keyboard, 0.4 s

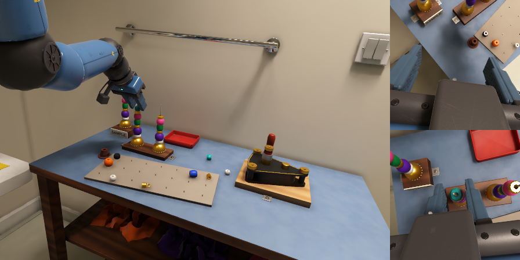R -172 235 803, 23 77 59, 93 0 -37, 30. L -390 160 759, 60 77 23, 36 0 -93, 94. Camera 399, 3 36 93, 100 -10 0

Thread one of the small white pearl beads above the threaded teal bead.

R> a16 f11 s60
